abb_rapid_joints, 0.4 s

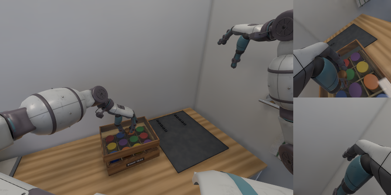R joints 91 -4 -22 109 15 -94 14, 789 99 539, 52 24 -82, 74 35 57, 119, tips 21 -14 152, 30 130 154, 6 130 155. L joints 99 96 -79 107 117 -53 -51, 559 543 165, 1 1 -100, -64 76 0, 21, tips 21 -37 152, 34 -77 155, 9 -80 155. Torso joints 408. Base. Camera 62 257 663, 83 28 -48, 30 -95 -3
T_ROB_R: MoveAbsJ [90.5,-4.4,-21.6,109.2,14.5,-93.7,13.8], vmax, fine, tool0;
T_ROB_R: g_MoveTo 119.0;
T_ROB_R: Set_thumb [21.3,-13.6,151.9];
T_ROB_R: Set_index [29.9,129.6,153.6];
T_ROB_R: Set_middle [5.8,130.3,154.5];
T_ROB_L: MoveAbsJ [99.0,96.4,-78.9,107.1,117.2,-53.0,-50.6], vmax, fine, tool0;
T_ROB_L: g_MoveTo 21.3;
T_ROB_L: Set_thumb [21.4,-36.9,152.5];
T_ROB_L: Set_index [34.4,-77.3,154.8];
T_ROB_L: Set_middle [8.9,-79.8,154.5];
Set_torso [407.6];
Set_base [0.0,0.0,0.0];

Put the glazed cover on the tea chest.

T_ROB_R: Set_thumb [21.2,-13.5,151.9];
T_ROB_R: Set_index [30.0,129.5,153.6];
T_ROB_R: Set_middle [5.7,130.2,154.5];
T_ROB_L: MoveAbsJ [97.0,96.7,-80.9,107.3,117.9,-47.7,-51.8], vmax, fine, tool0;
T_ROB_L: g_MoveTo 6.6;
T_ROB_L: Set_thumb [24.6,-63.1,143.6];
T_ROB_L: Set_index [31.4,-63.5,150.2];
T_ROB_L: Set_middle [8.0,-66.2,148.9];
